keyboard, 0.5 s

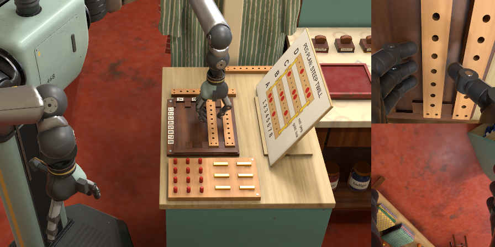R -254 1018 812, 0 100 0, 44 0 90, 126, tips 0 -75 145, 23 74 147, 0 74 147, -23 74 147. L 104 1261 1434, -3 100 -1, 100 3 -3, 33, tips 0 26 144, 23 -25 147, 0 -25 146, -23 -25 147. Base. Camera 1300, 1 67 74, 100 -1 0

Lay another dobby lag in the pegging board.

L> a8 f2 w71 e34 z6 thumb 0 1 1 index 0 -1 0 middle 0 -1 0
